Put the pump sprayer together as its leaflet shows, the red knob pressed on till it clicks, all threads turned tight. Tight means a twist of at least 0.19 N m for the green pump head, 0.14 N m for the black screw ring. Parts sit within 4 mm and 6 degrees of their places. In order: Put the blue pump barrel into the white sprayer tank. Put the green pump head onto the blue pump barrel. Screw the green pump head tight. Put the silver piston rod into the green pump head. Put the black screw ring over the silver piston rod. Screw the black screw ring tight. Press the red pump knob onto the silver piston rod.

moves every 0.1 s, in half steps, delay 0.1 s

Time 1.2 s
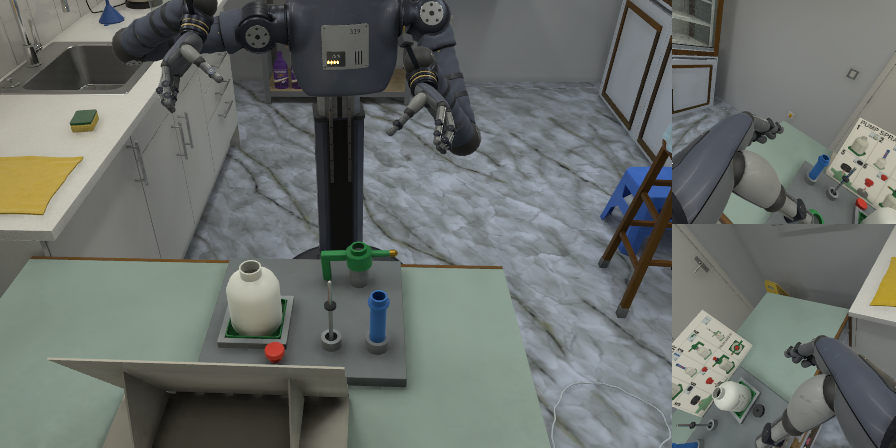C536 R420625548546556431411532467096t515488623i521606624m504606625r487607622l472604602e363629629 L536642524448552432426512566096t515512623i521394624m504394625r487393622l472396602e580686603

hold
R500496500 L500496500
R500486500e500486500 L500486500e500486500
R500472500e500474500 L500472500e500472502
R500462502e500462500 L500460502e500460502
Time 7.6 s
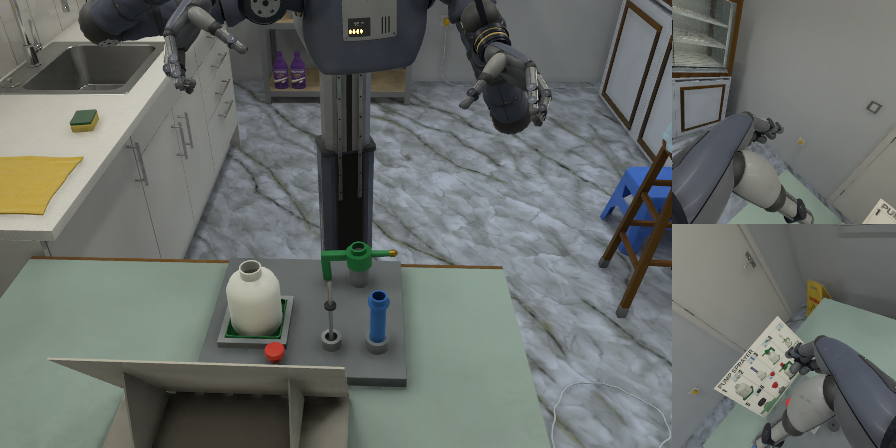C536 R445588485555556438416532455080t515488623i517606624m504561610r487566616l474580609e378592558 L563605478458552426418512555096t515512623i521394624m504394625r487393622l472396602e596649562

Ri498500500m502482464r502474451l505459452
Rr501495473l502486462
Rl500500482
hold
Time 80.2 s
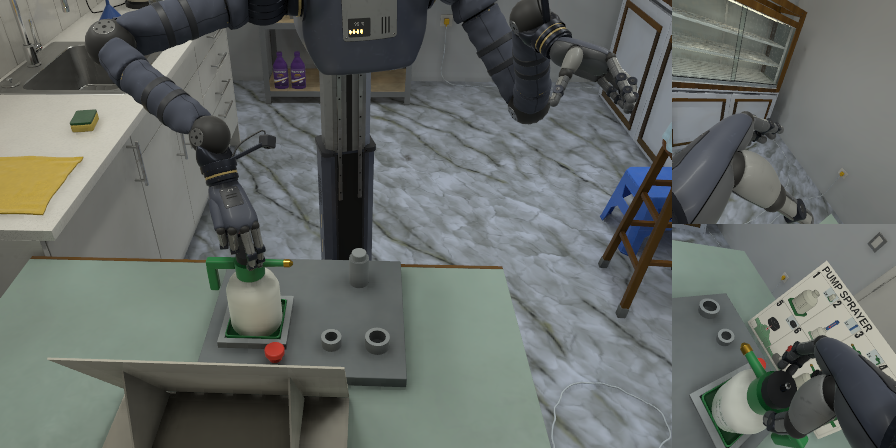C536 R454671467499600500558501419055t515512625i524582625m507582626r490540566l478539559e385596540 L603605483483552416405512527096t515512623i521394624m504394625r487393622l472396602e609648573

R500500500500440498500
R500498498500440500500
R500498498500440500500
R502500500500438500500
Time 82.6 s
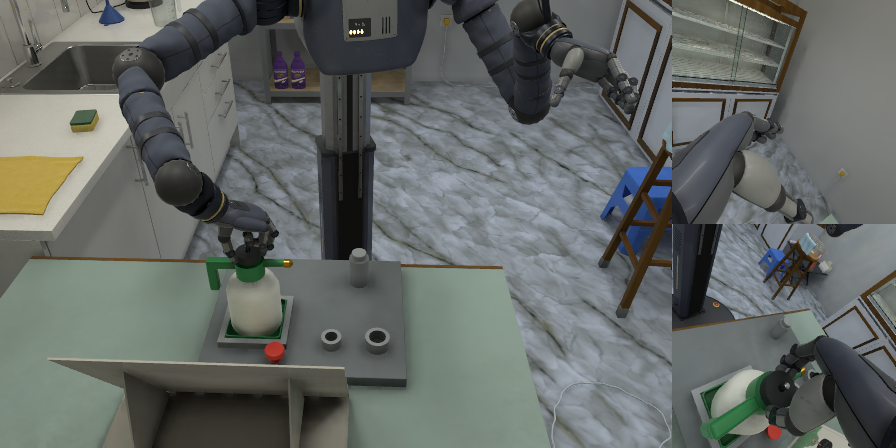C536 R454671467499600500597501524039t515519624i524573625m506573625r490541558l479541553e399604523 L603605483483552416405512527096t515512623i521394624m504394625r487393622l472396602e609648573

R498500500498602498500l500501498
R498500500498596498500r500501498
R500500500500586500500t501516496
R500500500500574500500t501516497m499491497r499502499
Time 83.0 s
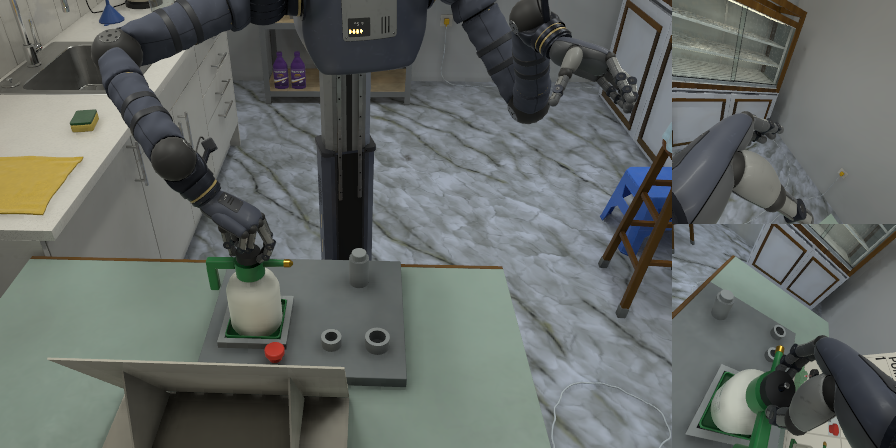C536 R454671467499600500593501464039t514519625i524573626m507573626r490542556l479542551e388599535 L603605483483552416405512527096t515512623i521394624m504394625r487393622l472396602e609648573

R500500500500564500500t501515497i499492498
R500500500500560500500t502516497
R500500502500560500500t502517497
R500500502500560500500t502518497
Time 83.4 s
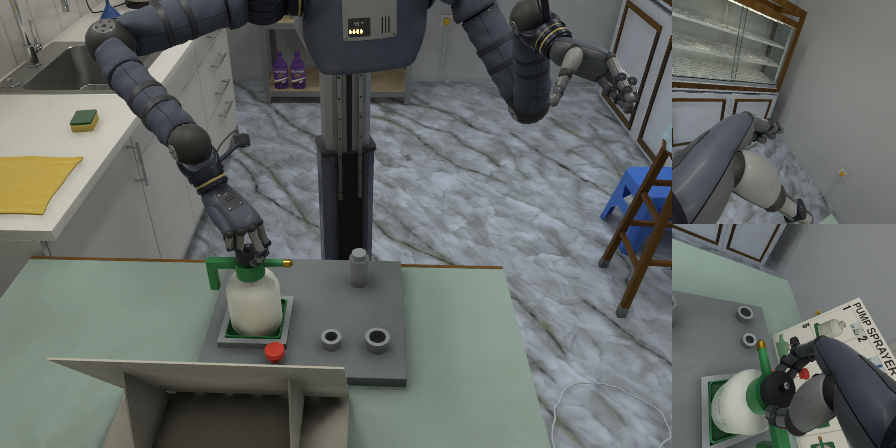C536 R454671467499600501567501426039t515518624i524573625m506573625r490543556l478542551e386596539 L603605483483552416405512527096t515512623i521394624m504394625r487393622l472396602e609648573

R500500502500562500500t502519496i498491499m500491498
R500500500500566500500t502520496
R500500500498576500500t502519496
R502500500498586500500t502518496i499491498
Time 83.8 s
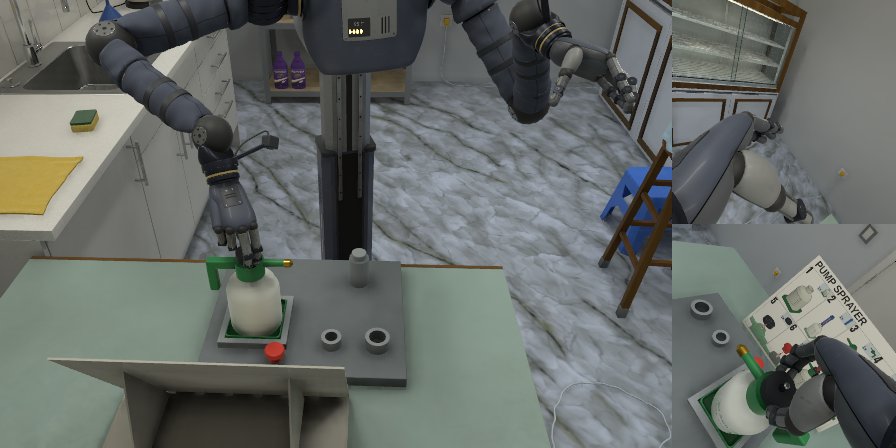C536 R453671468500600500523500403039t514519624i523573626m506573626r490543556l478542551e386599539 L603605483483552416405512527096t515512623i521394624m504394625r487393622l472396602e609648573

R502500500500596500500
R500500500500604502500t502517497i499492498m500491497e551544444
R502500500500608502500
R502500500500606502500t501514498i499493499m500493498
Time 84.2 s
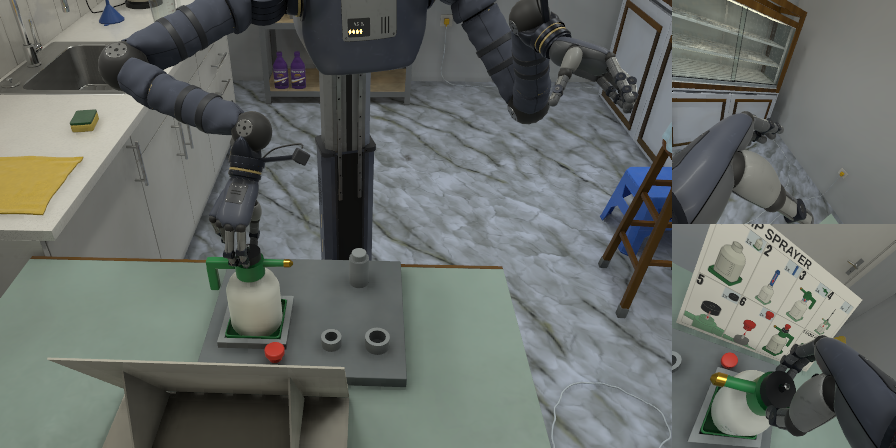C536 R453671467501600499450500413039t514518624i524573625m506573626r490543556l478542551e396608529 L603605483483552416405512527096t515512623i521394624m504394625r487393622l472396602e609648573

R502500502502572502500t501506499i500497499m500497499
R500500502502530502500t501500500i500501500m500501500
Rt501499500i500502500m500502500
R498500502502498502500t501498500i500503500m500503500
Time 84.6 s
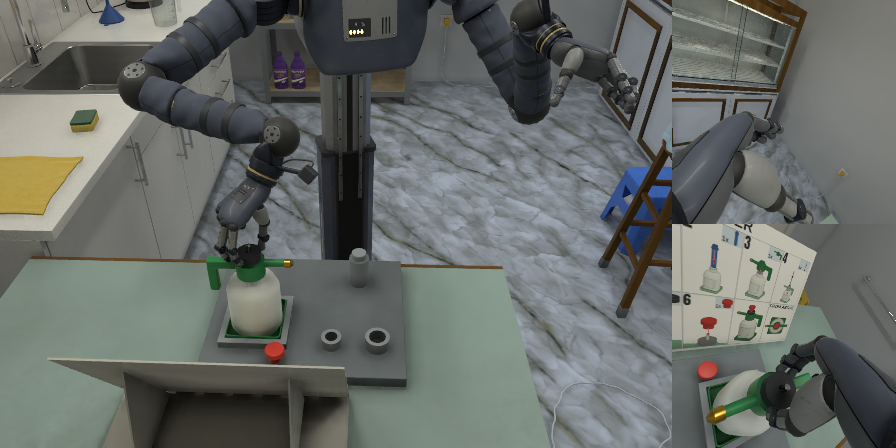C536 R454671467500600499425500434043t514517624i524575625m506575626r490543556l478542551e402613524 L603605483483552416405512527096t515512623i521394624m504394625r487393622l472396602e609648573

R500500500502464502500t501496500i500504500m500504500
R502500500500420500500t501493500i500507500m500507500r500499504l500499502e447460540
R498500502500398500500t501496500i500505500l501498505
R497498503500392500500r500498507l500499504
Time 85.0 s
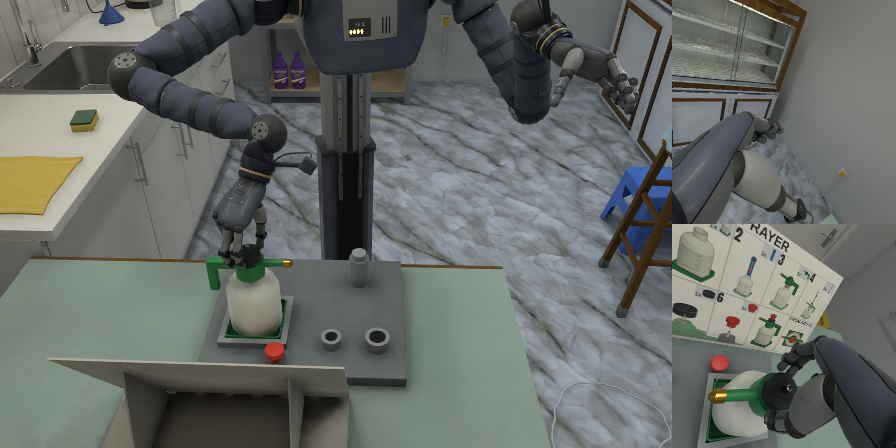C536 R454671467499600500474500403055t515511624i524581625m506582626r490542560l479540554e394606531 L603605483483552416405512527096t515512623i521394624m504394625r487393622l472396602e609648573

R497500503500398500500l500499502
R498500502500404498500r500501503l500500502
R500498500502414498500r500500502e478462523
R500498498500428498500t500501500r500500502
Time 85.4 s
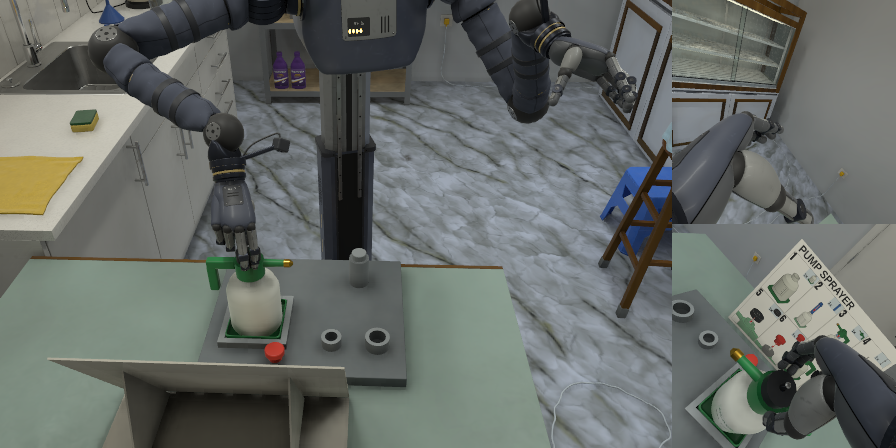C536 R454671468499600501535501406056t515511624i524581625m506582626r490541564l478540557e386598539 L603605483483552416405512527096t515512623i521394624m504394625r487393622l472396602e609648573

R500498498500438498500r500499502l500500502
R498500500500440500500
R498498498500440500500
R500500498500440498500l501500501
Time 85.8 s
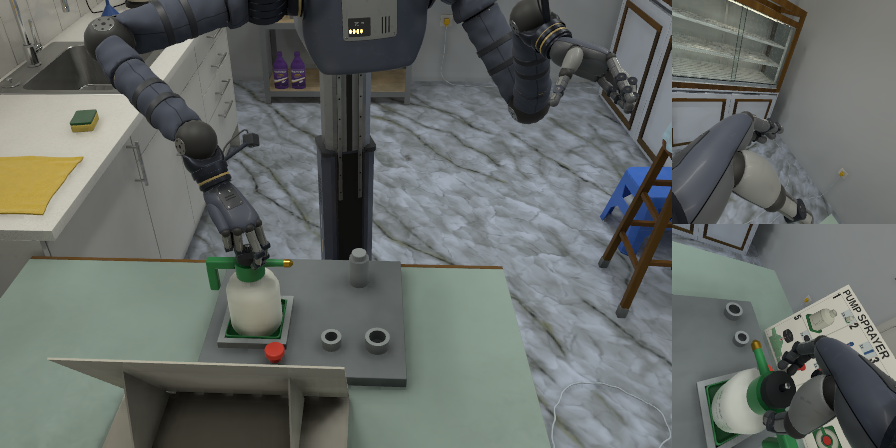C536 R453671468499600501573501432055t515512624i524581625m506582626r490541566l478540558e386596539 L603605483483552416405512527096t515512623i521394624m504394625r487393622l472396602e609648573

R502500500500440498500
R502500500500436500500
R500498500500422500500l500499501
R500498500500406500500
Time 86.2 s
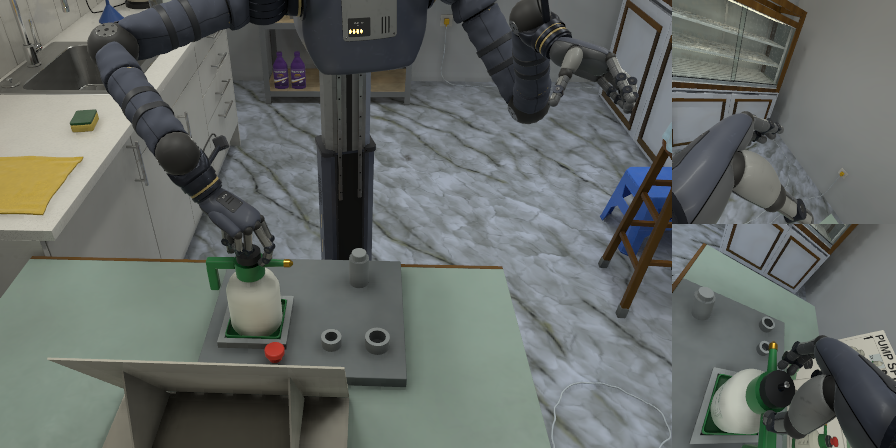C536 R453671467499600500597501475055t515512624i524581625m506582626r490540566l479539559e390599534 L603605483483552416405512527096t515512623i521394624m504394625r487393622l472396602e609648573

R502500500500398500500
R502500500500394500500
R502500500500392500500e572512429
R502500500500400502500t500504500i500496500m500495500
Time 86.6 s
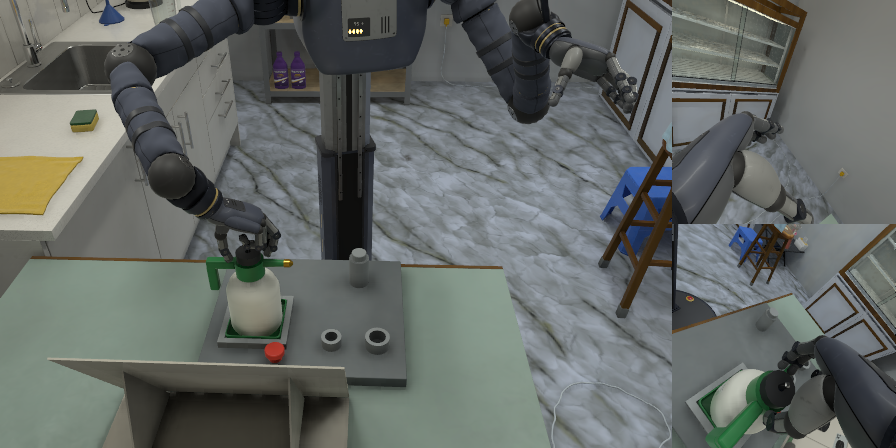C536 R454671467501600499586500551055t515512624i524581625m506582626r490540566l478539560e402604520 L603605483483552416405512527096t515512623i521394624m504394625r487393622l472396602e609648573

R500498500500436502500t500507500i500493500m500492500
R498500502t500507500i500497500m500496499l501500499
Rt500502500i500498500m500497500l501500500
R498502502500500502500t500504500i500495500m500495500
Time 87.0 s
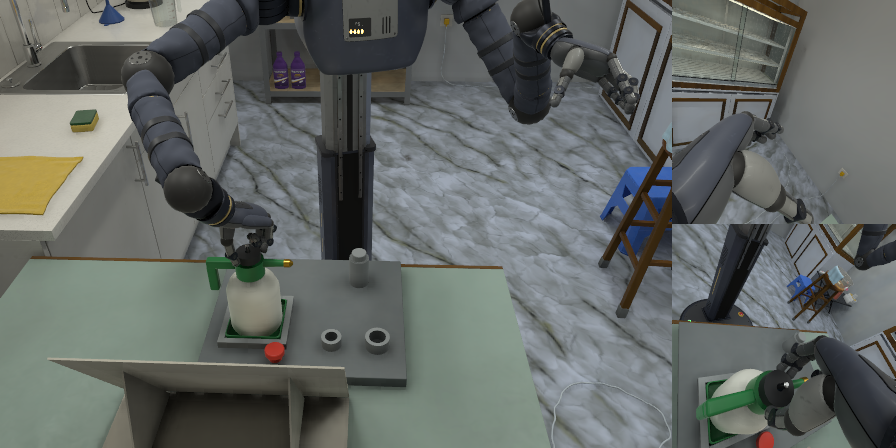C536 R454671467501600500569500573044t515518624i524577625m506576625r490540566l479539559e408604515 L603605483483552416405512527096t515512623i521394624m504394625r487393622l472396602e609648573

Rt500499500i500495500
R500500500i500498500m501500500
Rt501510498i499497499m500496498r500500499l500500499
Rt502521496i499492499m500492497r500500497l500500497
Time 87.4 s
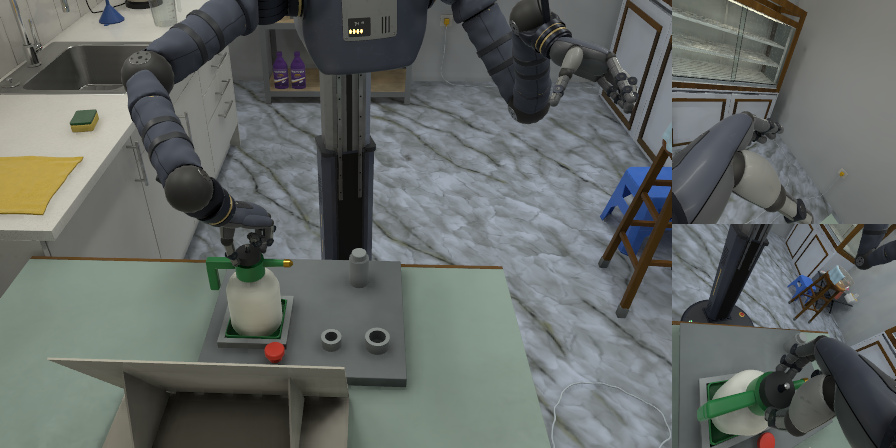C536 R454671467500600500569500573042t515517624i524574625m506574626r490540566l479539560e408604515 L603605483483552416405512527096t515512623i521394624m504394625r487393622l472396602e609648573

Rt502528493i499488498m500488496l501500497
Rt502525494r500500497
Rt502525494i498486497m500486496r500500497l501501497
Rt502524494m500487496
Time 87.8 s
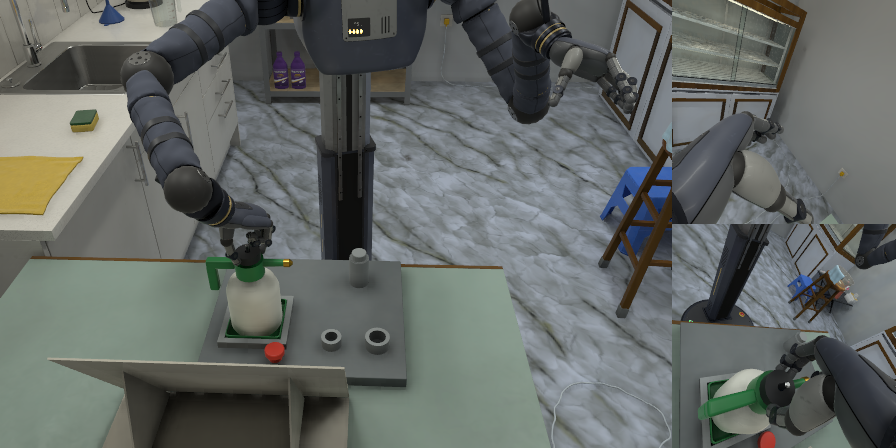C536 R454671467500600500569500573039t515520624i524574625m506573625r490540561l479539555e408604515 L603605483483552416405512527096t515512623i521394624m504394625r487393622l472396602e609648573

Rt502523494i498487497r500500497l500500498
Rt502522495i499489498m500489497r500501497l500500498
Rt502520495m500490497l500500498
Rt502520496i499490498r500501497l500501498
Rt502519496
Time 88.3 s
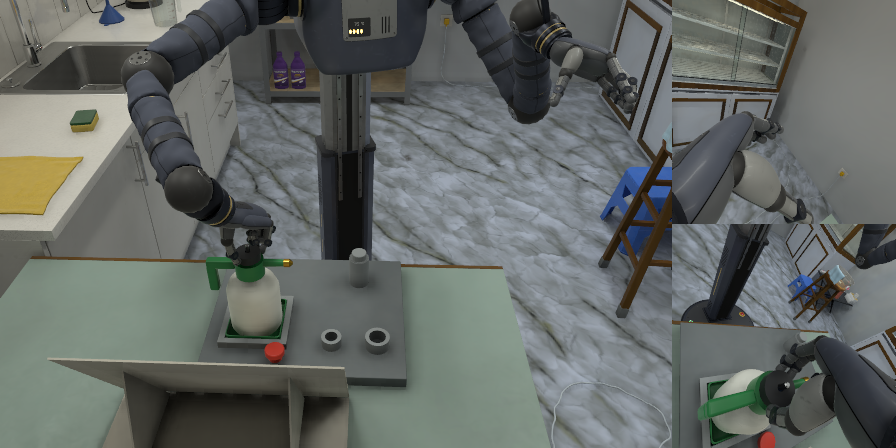C536 R454671467500600500569500573039t515520624i524574625m506573625r490541558l479540553e408604515 L603605483483552416405512527096t515512623i521394624m504394625r487393622l472396602e609648573

R498498502t502518496m500491497r500501498l500501499
Ri498491498m500491498l500501499
Rr500501499
Rr499501499l500501499
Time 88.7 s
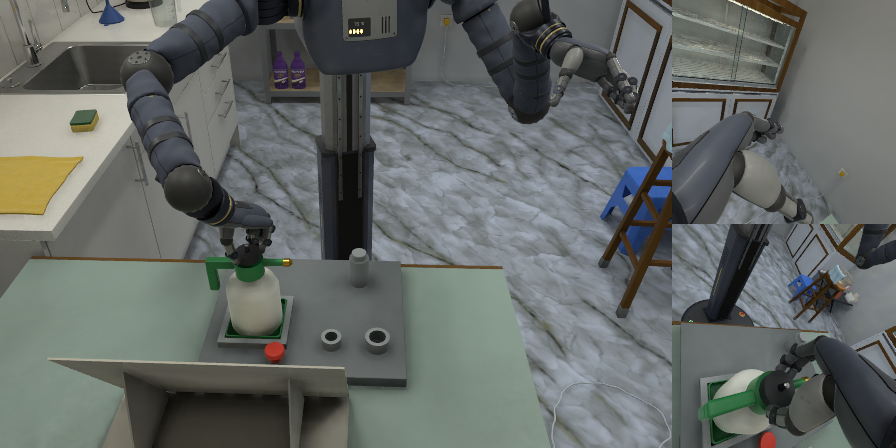C536 R453671467500600500569500573039t515519624i524574625m506573625r490542556l478541551e408604515 L603605483483552416405512527096t515512623i521394624m504394625r487393622l472396602e609648573

Rt503518496
R500500500500524500500
R500500500500568500500
R497500503500600500500
R497500503500612500500e425476570
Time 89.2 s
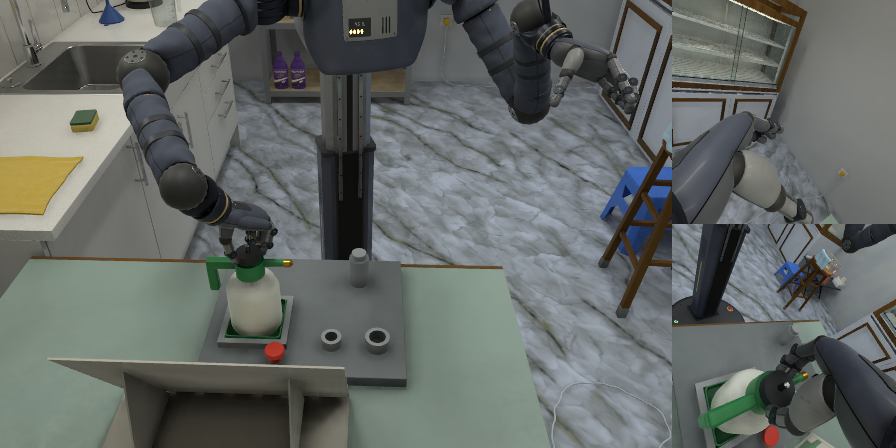C536 R454671467499600500588501547039t515519624i524574625m506573625r489543556l478542551e400604523 L603605483483552416405512527096t515512623i521394624m504394625r487393622l472396602e609648573

R497500503500608498500t502520496i499490498
R498500502498598498500
R500502502498590500500
R500502502500578500500
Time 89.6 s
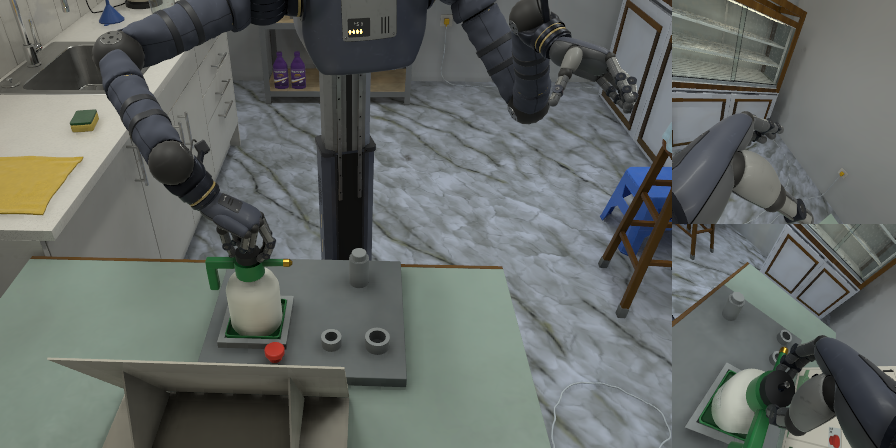C536 R453671467499600500594501465039t515520624i524574625m506573626r489543556l478542551e388598535 L603605483483552416405512527096t515512623i521394624m504394625r487393622l472396602e609648573

R498500502500566498500
R498502502500562498500
R500502502500562500500t503518496
R501502504500562500500
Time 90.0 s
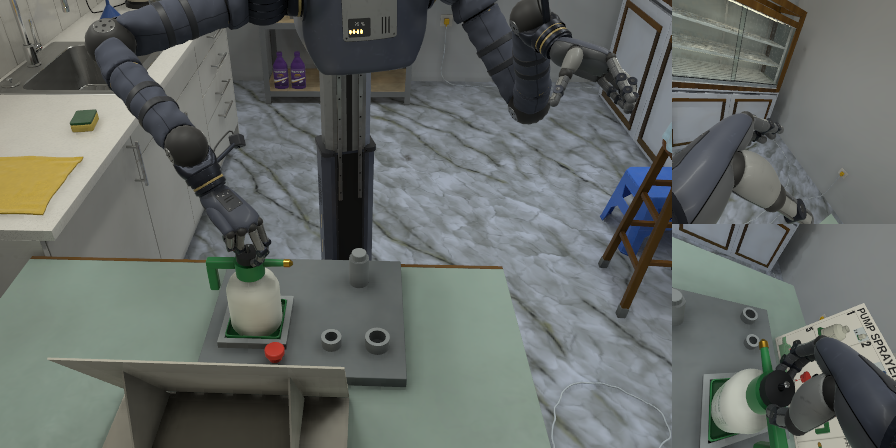C536 R453671467500600501567501426039t515520624i524574625m506573626r489543556l478542551e386596539 L603605483483552416405512527096t515512623i521394624m504394625r487393622l472396602e609648573

R501502504498562500500
R500502502498564500500
R502502502500576500500
R502502500500588500500
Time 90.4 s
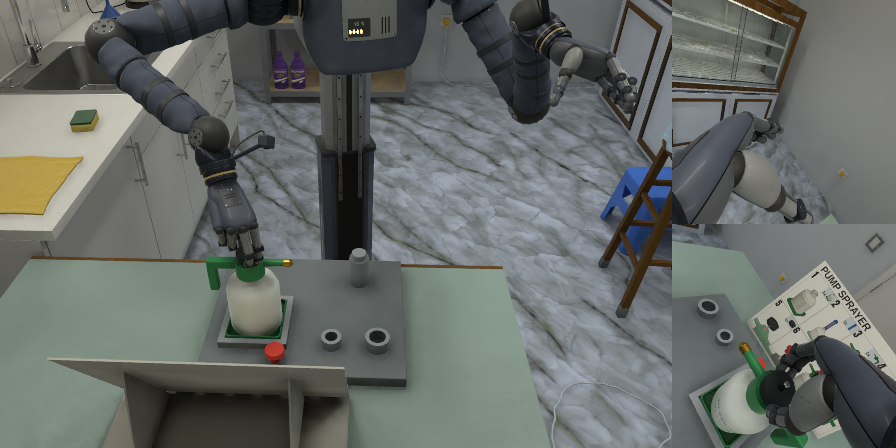C536 R453671468500600500531500405039t515520624i524574625m506573626r489543556l478542551e386599539 L603605483483552416405512527096t515512623i521394624m504394625r487393622l472396602e609648573

R502502500500598500500
R502502500500606500500
R502502500498600502500
R502502500498584502500t504519496e557538451
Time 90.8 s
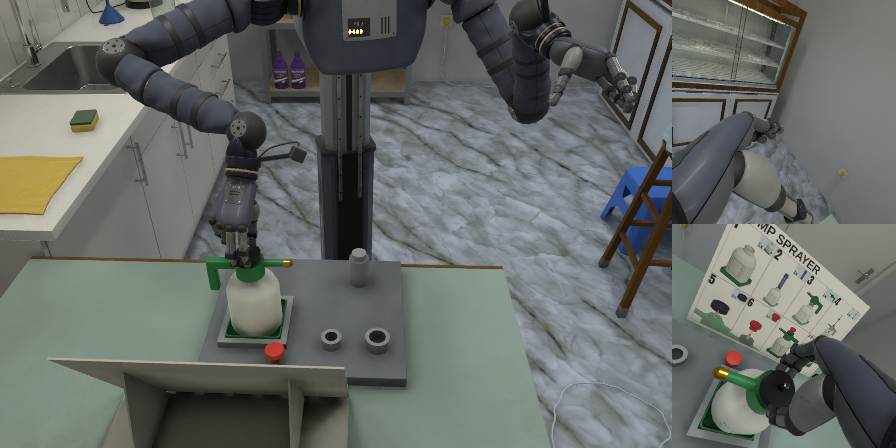C536 R453671468501600500459500409039t514519624i524574625m506573626r489543556l478542551e396608529 L603605483483552416405512527096t515512623i521394624m504394625r487393622l472396602e609648573

R500502500500566502500
R500502500500550502500t509520496m499490496
R500502500500534502500
R498502500
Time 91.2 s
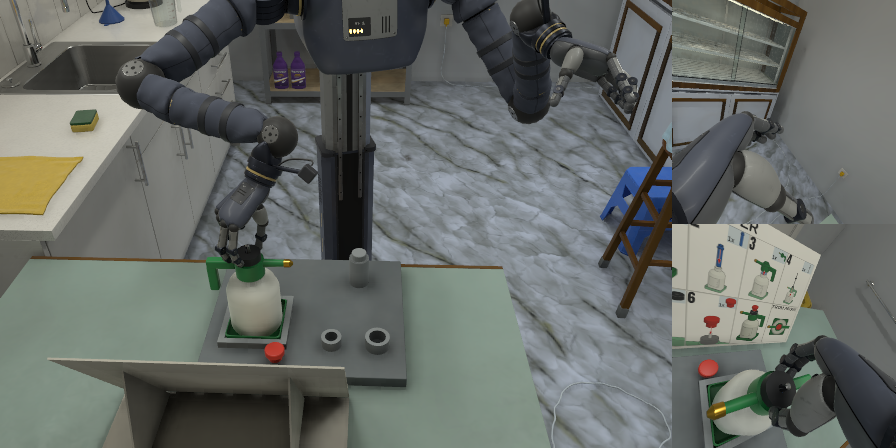C536 R454671468500600499424500435039t509520624i525573625m507574625r489543556l478542551e403613523 L603605483483552416405512527096t515512623i521394624m504394625r487393622l472396602e609648573

Rt514520497m499488497
Rt515520496
Rt515521496
Rt507511498i498495499m499494498
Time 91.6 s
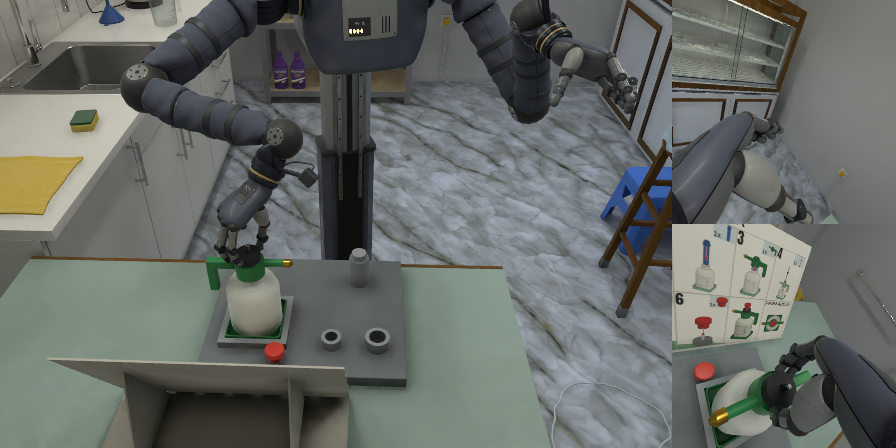C536 R454671468500600500422499437039t513520624i525572625m507574625r489543556l478542551e404613523 L603605483483552416405512527096t515512623i521394624m504394625r487393622l472396602e609648573

Rt496500500i500501500m500501500
Rt496499500i500502500m500502500
Rt498498500i500503500m500503500
Rt499497500i500504500m500503500
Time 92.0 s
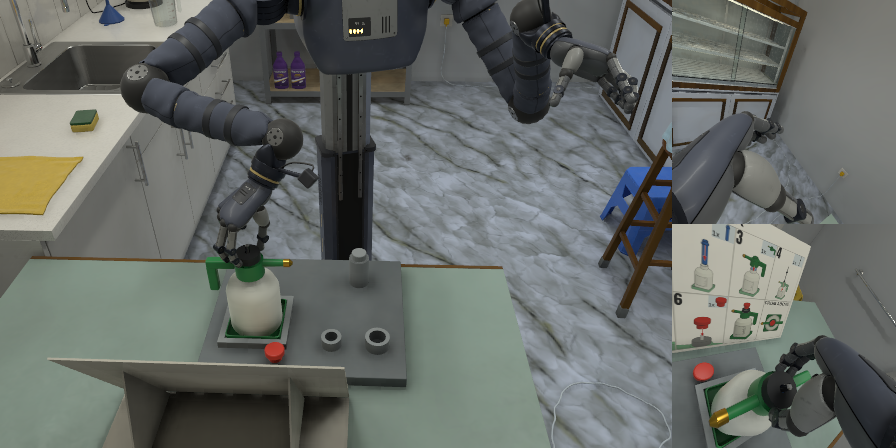C536 R454671468499600500422499438044t510517624i525575625m507577625r489543556l478542551e404613523 L603605483483552416405512527096t515512623i521394624m504394625r487393622l472396602e609648573

Rt501493500i500507500m500506500r500499502l500499501
Rt503494500i499506500m500504500r500498506l501498505
Rt504497500r500499504l500499504
Rt504500500r500499503l501498504
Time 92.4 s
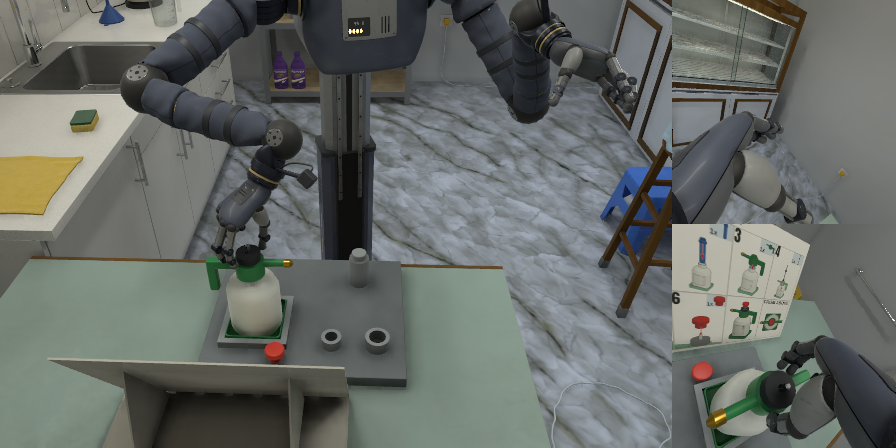C536 R453672468499600500421499438055t512511624i524582625m507582625r490541560l478540554e404613523 L603605483483552416405512527096t515512623i521394624m504394625r487393622l472396602e609648573

Rm499500500r500499505l501499504
R500486500l501499504
R500464500t501500500r500500504
R502448498492502500500t501503500i499498500m500499500l500500502
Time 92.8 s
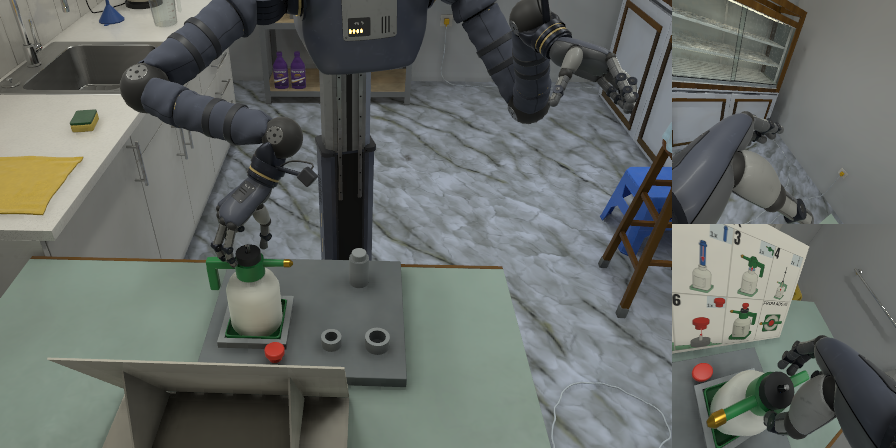C536 R453668468499600500421499438055t514512624i524582625m506582625r490540565l479539559e403612523 L603605483483552416405512527096t515512623i521394624m504394625r487393622l472396602e609648573

R508444492476504501500t501508499i499496500m500496499r500501500l500501500
R517462476466506501500t500503500i500498500m500498500r500500501l500500501e508496490
R527494453463506500500t500508499i500496500m500495499r500500499l501500499
R531530438475506497500t500497500i500500501m500500501r500500501l501500501
